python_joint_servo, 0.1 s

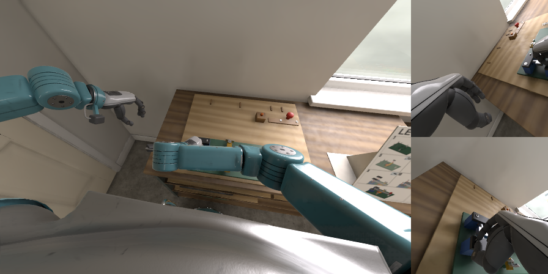R joints 57 -13 -92 88 18 -115 116, 358 101 75, 0 0 -100, 90 -44 0, 0, tips 16 35 107, 19 56 108, 7 45 64. L joints 100 88 -105 131 63 -48 33, 411 320 199, 0 0 -100, -94 34 0, 33, tips 15 -23 124, 23 -70 126, 7 -71 126. Torso joints 326. Base. Camera 130 11 588, 53 9 -84, 17 -99 0
right.servo_j([0.988, -0.222, -1.598, 1.539, 0.314, -2.009, 2.032])
right.gripper.move(0.000)
right.move_thumb(0.016, 0.035, 0.107)
right.move_index(0.019, 0.056, 0.108)
right.move_middle(0.007, 0.045, 0.064)
left.servo_j([1.746, 1.530, -1.836, 2.290, 1.099, -0.842, 0.575])
left.gripper.move(0.033)
left.move_thumb(0.015, -0.023, 0.124)
left.move_index(0.023, -0.070, 0.126)
left.move_middle(0.007, -0.071, 0.126)
torso.move(0.326)
base.move(0.000, 0.000, 0.000)

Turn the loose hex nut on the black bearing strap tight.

right.servo_j([0.984, -0.222, -1.601, 1.534, 0.314, -2.008, 2.036])
right.move_thumb(0.023, 0.061, 0.088)
right.move_index(0.025, 0.032, 0.088)
left.servo_j([1.746, 1.530, -1.835, 2.290, 1.100, -0.843, 0.574])
left.move_thumb(0.015, -0.022, 0.124)
